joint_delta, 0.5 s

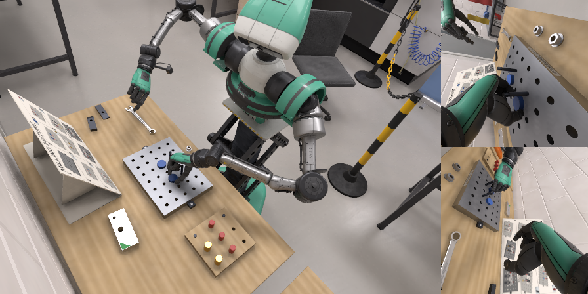R joints 57 101 -60 133 99 -21 -49, 443 -263 159, 57 -3 -82, 36 90 22, 32, tips 15 14 124, 15 79 125, 6 44 74, -10 40 67, -22 39 60. L joints 56 51 -68 119 57 -46 -35, 467 46 42, 53 0 -85, 0 100 0, 20, tips 15 -21 124, 15 -67 125, 6 -45 63, -10 -43 56, -22 -41 51. Torso joints 274. Base. Camera 850 564 970, -51 -43 -75, -75 64 14

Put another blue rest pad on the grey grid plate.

R500501500500501500500500t500500500i500500500m500501500r500500500l500500500 L512502508510513483504504t500503500i500498500m500500500r500500500l501501501 B500500500
